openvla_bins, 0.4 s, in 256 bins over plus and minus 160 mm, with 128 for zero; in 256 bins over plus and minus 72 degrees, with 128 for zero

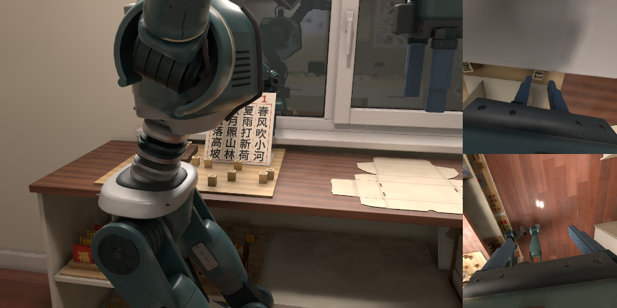R 252 -78 567, 0 96 29, -16 28 -95, 110. L 141 -84 1675, 0 96 28, 95 8 -29, 33. Base. Camera 478, 0 -96 -28

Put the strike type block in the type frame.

128 128 128 128 128 128 255 126 131 129 128 128 128 76 128 128 128
